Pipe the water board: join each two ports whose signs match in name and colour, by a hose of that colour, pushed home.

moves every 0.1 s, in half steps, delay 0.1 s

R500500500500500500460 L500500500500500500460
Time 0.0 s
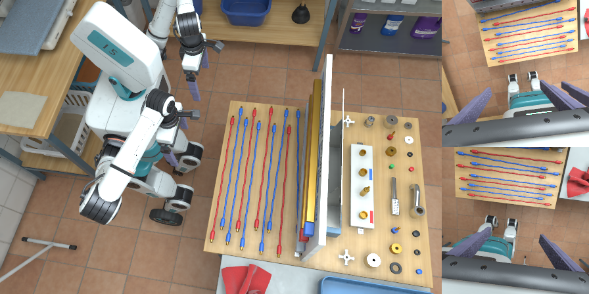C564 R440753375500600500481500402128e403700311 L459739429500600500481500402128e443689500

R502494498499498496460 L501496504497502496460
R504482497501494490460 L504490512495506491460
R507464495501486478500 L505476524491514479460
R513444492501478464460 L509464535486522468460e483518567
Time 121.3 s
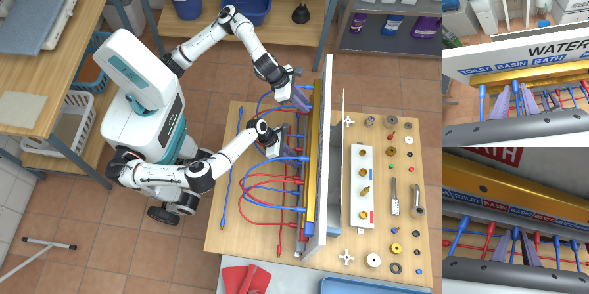C564 R546824386561576477484483403028e458753347 L552771420558581490483500401028e486733494

R451440510 L467456506
R443434510 L467460506
R439432500500504500500 L469466508500498502500
R440432488500508498500 L474470514498496502500
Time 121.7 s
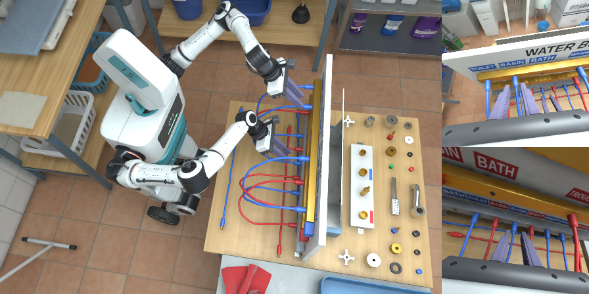C564 R536812388561576477484483403028e453743343 L545762421558581490483499401028e483730496

R439430466502514498500 L483478520495494507500
R440430443504520497500 L490488530493490509500
R444432427504524497500e449454450 L494494533491486511500
R445434418506524497500e445460447 L495496535489486511500
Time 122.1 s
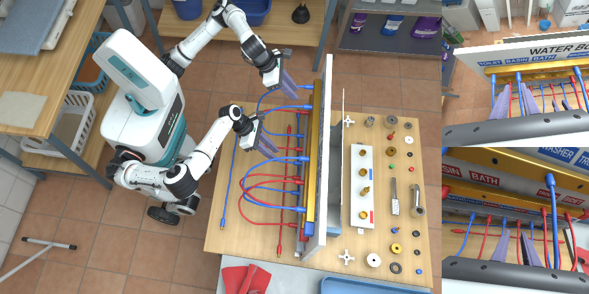C564 R522796381561574472474485405028e445733335 L541757426555583490488495401028e481728499

R446438414508524499500 L495498539489486511500
R450442412510522501500 L495500541490486513500
R454444407510522501503 L497502539490484513500
R455448401512522500503 L497504539490484513500
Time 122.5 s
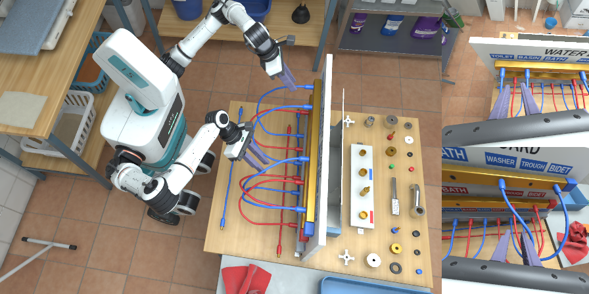C564 R511782363557575467458492409027e432727322 L540757434549587488500487401028e480730504

R456454397514522502503 L495506541488484514500
R455458387515524504500e432510442 L495508541488482514500
R464462392519520504500e435516448 L495512541488482516500
R472474395519520506500e443524453 L500522544486480518500
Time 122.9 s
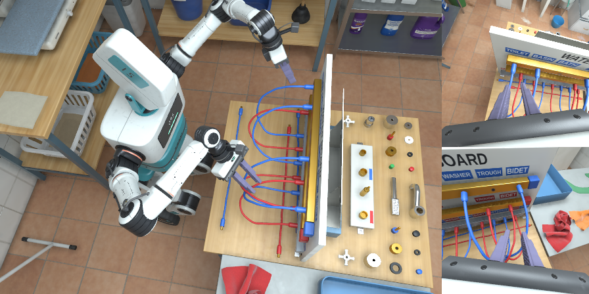C564 R501772341551580468445502416030e417728307 L539758443541590486515478404028e479733510

R478484394523522507500e454530460 L502530544484478518500
R482496391527522509500e465532466 L501536542483476520500
R492514394530524510500e478534473 L503550538481472523500
R503532401534526510500e491534479 L506564533479470525500
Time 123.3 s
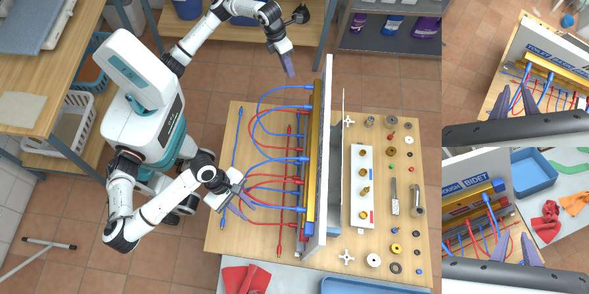C564 R495768317543587477433514427030e406735297 L539764453530593480534470411028e478738517

R513556416536530509500 L507580525477468527500
R524574434535532507500 L508592513476466529500e496542531
R533590457533532508500 L510600501475466527500
R537602477531532506500 L509602491477468525500
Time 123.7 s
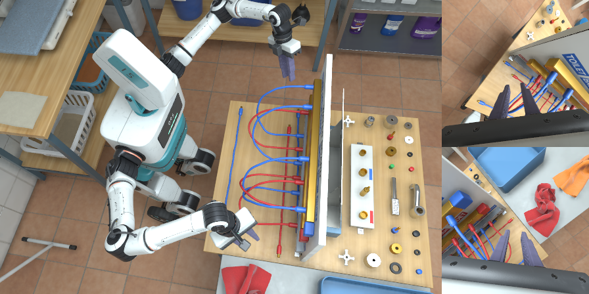C564 R498779298533594494418525449030e406743294 L541781458517594470561466429028e477748524

R541606493529530504500 L510602483479470525500
R543606502529530502500 L511600476481472523500
R544606510527530503500 L510600470481472523500
R544604510527528503500 L508602469483474520500
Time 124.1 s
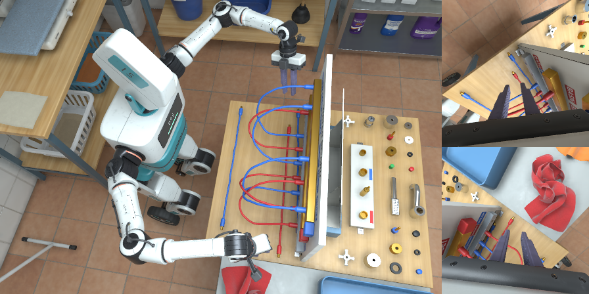C564 R507803295529595510407530477030e414753293 L543804455508590457582470452028e478758527

R543604504527528503500e538544509 L510604466483474520500e511532494
R542600497527526505500 L509600464481472521500
R535582491525522503500 L508584471484476518500
R525562491519518504500 L505566477488482514500
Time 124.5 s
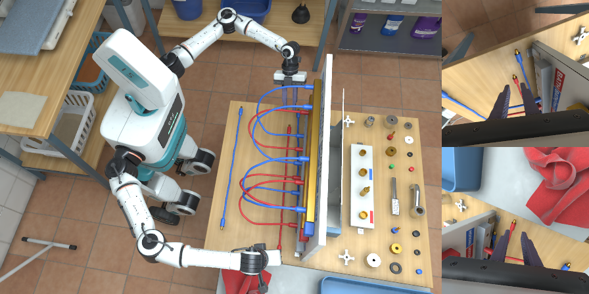C564 R516826296529593523404529504030e423763295 L545827447503584446595480474028e481766526

R513534492510510503500 L502536486493490507500
R505512495 L501512496496496503500
R502500498
hold
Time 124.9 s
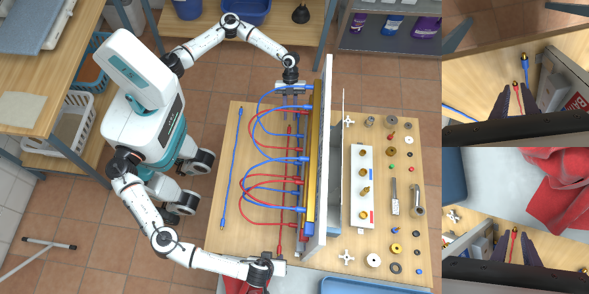C564 R520835295529591530405526515030e429770298 L546837444502581441598486484028e483770524

hold
hold
R503506508 L499504490
R507512519 L497508478502498502500
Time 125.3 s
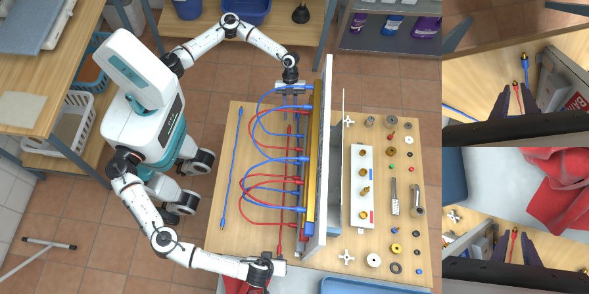C564 R520835295529591530405526515030e429769298 L546837444502581441598486484028e482770524

R512522529 L494516467
R514530530 L495520460
R513530522 L498524470
R509526511 L500524482
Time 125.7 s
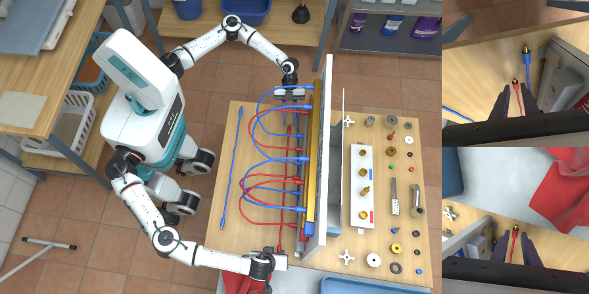C564 R522840300529591530405526515030e430771299 L545840437502581442598487484028e485771521

R506518503 L501518494
R504510501 L502512498
hold
hold
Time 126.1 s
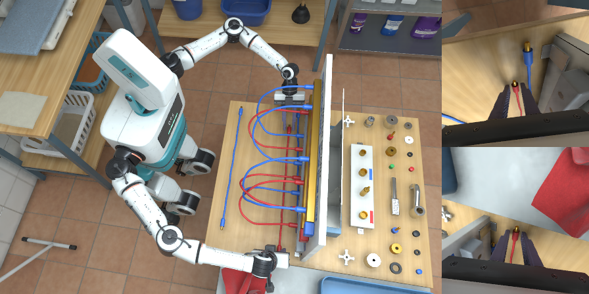C564 R524844302529591530405526515030e432773300 L545844435502581442598487484028e486772519

R500500500500500500470 L500500500500500500472
hold
hold
hold
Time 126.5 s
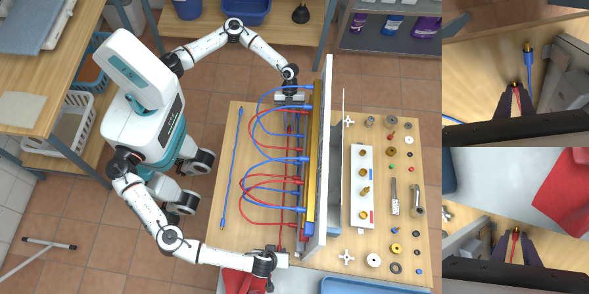C564 R524844302529591530405526515029e432773300 L545844435502581442598487484017e486773519

hold
hold
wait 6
R494494501 L498492500
R488486502 L492484501
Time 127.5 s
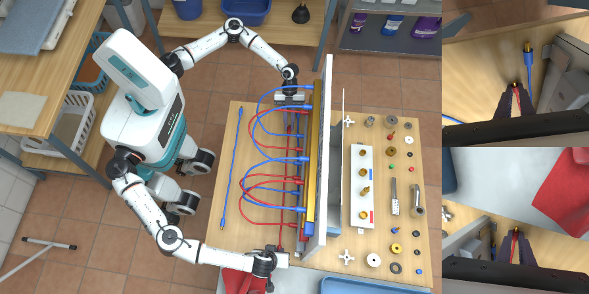C564 R524844302529591530405526515016e432773300 L545844435502581442598487484016e486772519

R474474505 L476476505e486482518
R457470510503500504500 L459472509500500502500
R431478515503500508500 L433478515501500504500
R412488520501500510500 L414488521503500506500
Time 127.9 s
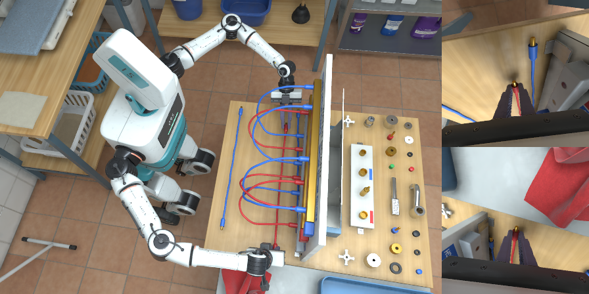C564 R518839303529591530404525515016e425770296 L540839436502581442598487485016e483769523

R402494523502500512500e421480466 L402494525501500508500
R398496523504500514500e428484473 L398496525501502508500
R396498526504500514500e428490477 L398498525501502508500
R396498526504500514500e429496481 L396496524501502508500
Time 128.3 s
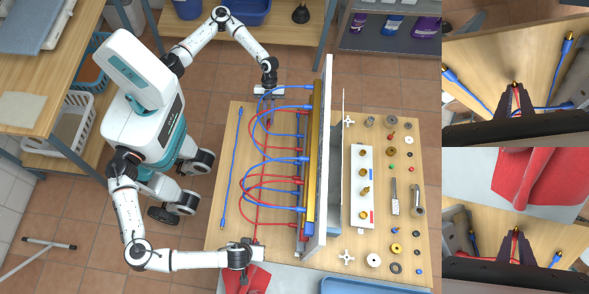C564 R497837308522593531403517516016e408766288 L519838441499582443598491485016e472770535

R396496524504500514500e429502485 L396496524501502508500
R396498524502500514500 L398498525501500508500
R398500523502500514500 L400500525501500508500
R406502522502500514500 L408502522501502508500
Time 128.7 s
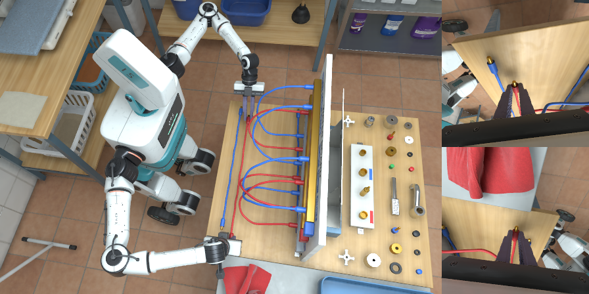C564 R475837314513594532402508517016e391767284 L496837446494582443599496485016e457772545

R430512517504500512500 L430514517
R455524510 L455526510501502504500
R476532505501500504500 L478530505
R494530501500500502512 L494528503500500502512
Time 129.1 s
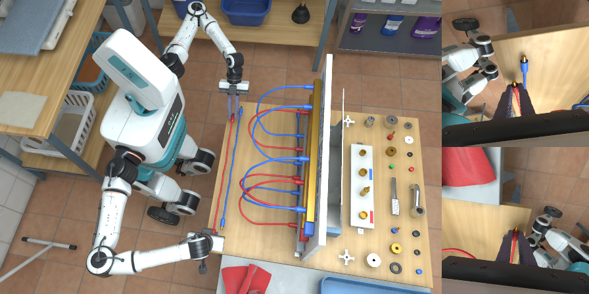C564 R459840317507594534401501517016e380770284 L480840450491582444599500484016e445775550

R500518500 L500518500
R500506500498500500500 L500508500502500500500
R500502500492498501500 L502502500510500497500
R500504500484498504500 L500504498520500497500
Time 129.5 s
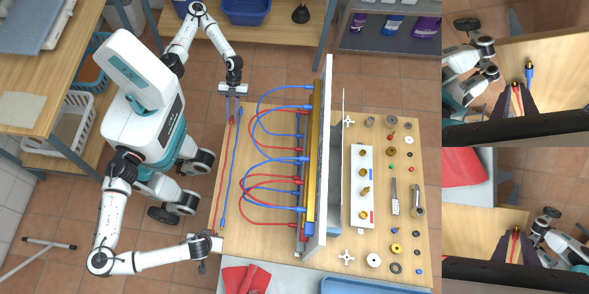C564 R458844318506594533401500517028e380770284 L479844450490582444599501484028e445775550

R500504500472500506500 L500506498536500495500
R502502500462502505500 L500506500547502492500e602470448
R500502500458500505500 L500504500553500491500
R500504500457500508500 L502504500555498491500e628448399
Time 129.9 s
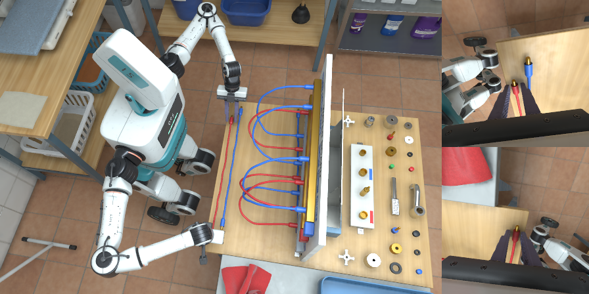C564 R458845318502599514401500517028e386768284 L479845450494594467599501483028e460772543

R502502500457500508500e574474512 L502502500555500491500
R502498500457500508500 L502498502555500491500
R500496500457500508500 L498498500553500491500
R498500500457500508500 L498498500553500491500
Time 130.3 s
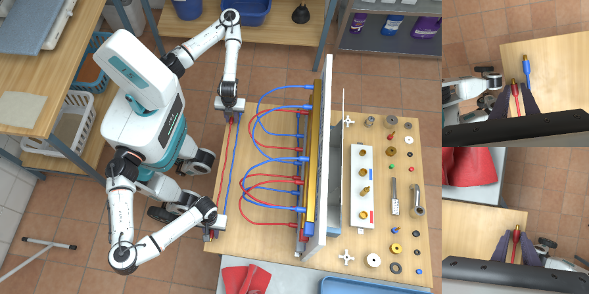C564 R458845318497598480401500517028e402762287 L480845450501600509599500484028e486761517

R498498502457500508500 L498496498556500493500
R500496502457500508500 L500494498554500493500e528490347
R500496502462500505500 L500494498545502492500
R500496502472500504500 L498494498535502493500
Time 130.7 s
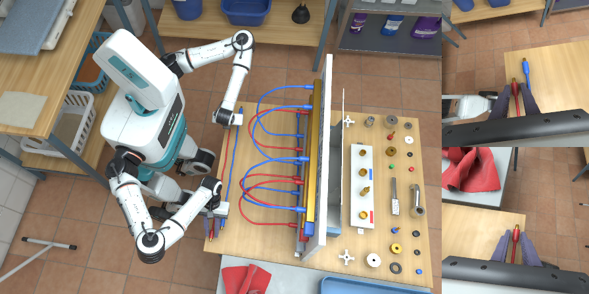C564 R458844318491585448401500516028e423759296 L480844450507587549599501484028e497757483

R500496502484500502500 L498496498522500497500
R498500500494500503500 L500498500508500499500
L500500500
R500500500500500500500
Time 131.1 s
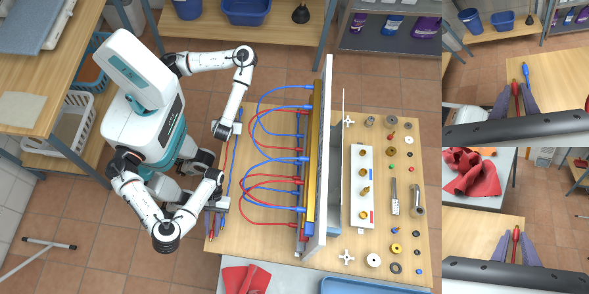C564 R458844318490577437401500517028e432760301 L480843450510576564599500484028e498758469

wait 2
R500502500 L500502498
R498502500
R498504500 L498504498500498500500
R498504500500500502500 L498504498
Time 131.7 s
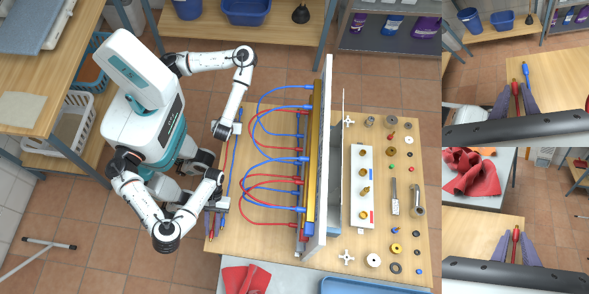C564 R458844318490577437401500517028e432760302 L480844450510576564599500484028e498758469

hold
hold
R500500500500500500472 L500502500500500500472
hold
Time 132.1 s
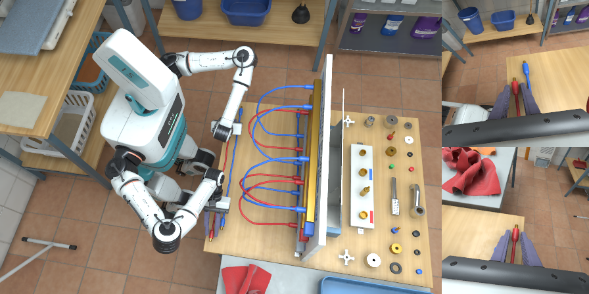C564 R457844318489577437401499517028e432760302 L479844449510576564599500485028e498759469

L500500500
hold
hold
hold
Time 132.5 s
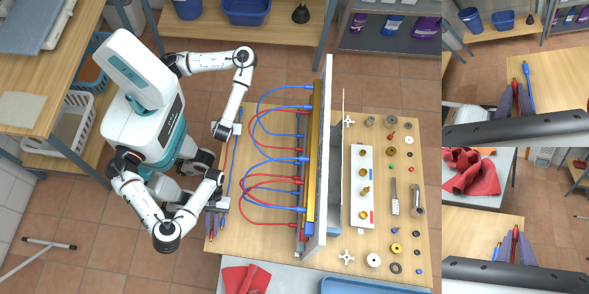C564 R458844318489577437401499517016e432760302 L479844449510576564599500485016e498759469

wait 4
R500490500 L500490500e498488500
R500476500 L500476500e494470501
R500452500e488464500 L500454500e486448502
R500430502500498500500e483438506 L503434504500504500500e483438512
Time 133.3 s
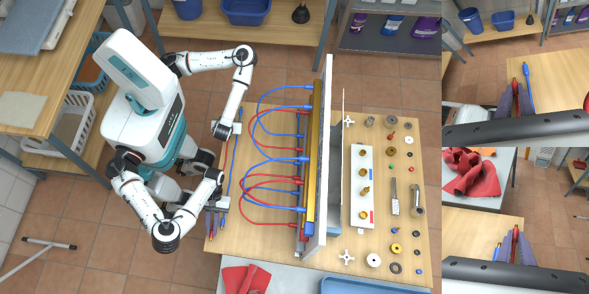C564 R458842318489577437401499516015e431759301 L479842449510577564599500485016e497756469

R506414513500490498500e481428513 L513426510496514499500e476426529
R512406531500480498500e483418524 L529432518494522497500e474426548
R521408552500468498500e489412540 L544446527491530495500e477450570
R527414569502462498500e492414549 L556460529487538496500e479472589
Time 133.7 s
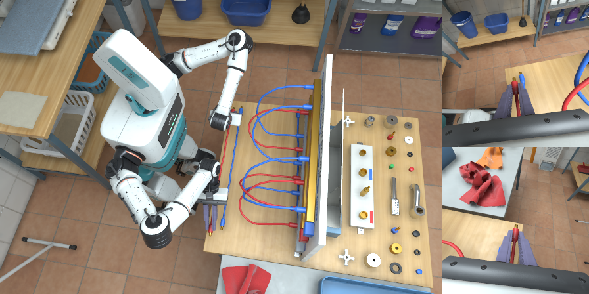C564 R459824322496577437400501508015e427743304 L483827451517579560597498475016e492740475

R529422583502460498500e499430551 L562470526485540496500e479484598
R532430589501460496500e496430561 L561474520487540496500
R536436592501462496500e498440563 L559478517487538494500
R539438596501464496500e505460554 L558482515485536494500
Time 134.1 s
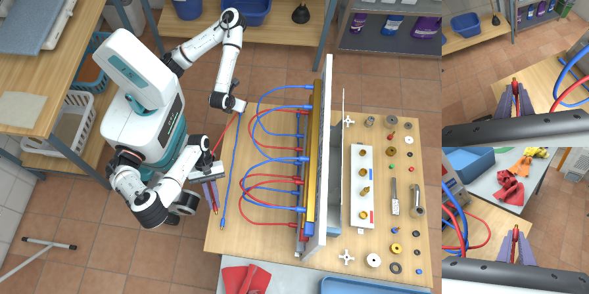C564 R465806339517577439403504477015e426726316 L496819457535583543585491448016e487736497

R543444597504464497500e510472547 L560486512485538494500
R547448597504464497500e512478545 L560488508487538494500e464546595
R553450598503462496500e514486545 L557490507487538492500
R557454597503462496500e516492542 L557492505487538492500
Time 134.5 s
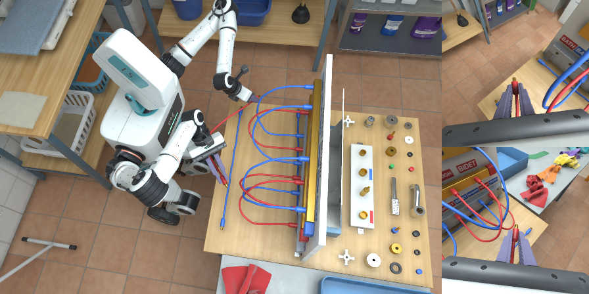C564 R475793361535578447413506451015e428718328 L509816460548585521566481427016e479743519

R563458595503460496500e517496538 L559496500485538490500
R571462594503458496500 L560500498485538490500
R578466591503458496500 L560504494484540488500
R584470586505458495500 L559508490484542486500
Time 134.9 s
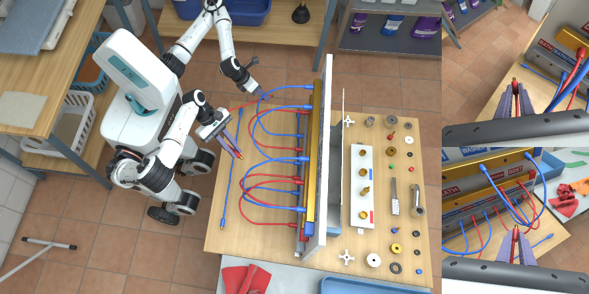C564 R489783382551577462432509427016e432717337 L522815460557582496541468415016e468756536

R589476581505454495500 L561512488486542486500
R594482574505452495500 L562516482486542486500
R597492564508454497500 L563522476488542485500
R596504552506458497500 L561524474490536485500
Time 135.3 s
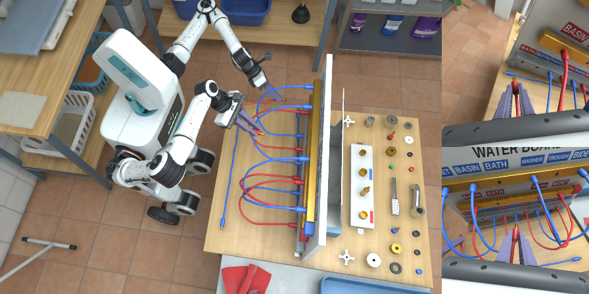C564 R509778401562577484461513409016e439723341 L536818457559574468508455411016e459767544

R583522532505470495500 L547522478492524489500
R568538513504484497500 L530518482495514495500
R558550498502494498500 L518512484
R555554491 L512512486500502500500
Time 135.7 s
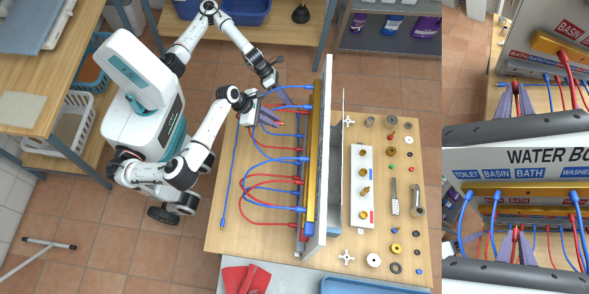C564 R527782409564577502483517403016e447732342 L547822453557567452486450414016e461768543

R551556489 L511512489
R547554492 L509512491
R541544493 L507508491
R529530494 L505504493
